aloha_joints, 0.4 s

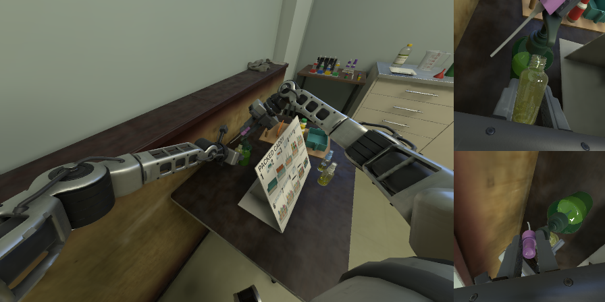R joints 60 45 -46 65 -84 79 -150, 582 -266 183, 23 61 -76, -27 -71 -65, 19. L joints 74 -10 -104 49 -93 22 3, 546 -221 89, 35 -68 -64, -85 -51 9, 32. Torso joints 396. Base. Head -19 41. Camera 119 -27 527, 71 -25 -66, -33 -95 0
[1.293, -0.173, -1.811, 0.858, -1.617, 0.376, 0.057, 0.29, 1.051, 0.777, -0.796, 1.126, -1.461, 1.378, -2.626, 0.18, 0.396, 0.000, 0.000, 0.000, -0.332, 0.721]

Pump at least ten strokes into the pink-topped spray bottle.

[1.288, -0.180, -1.804, 0.843, -1.605, 0.381, 0.037, 0.00, 1.010, 0.765, -0.802, 1.087, -1.464, 1.344, -2.678, 0.00, 0.395, 0.000, 0.000, 0.000, -0.332, 0.720]
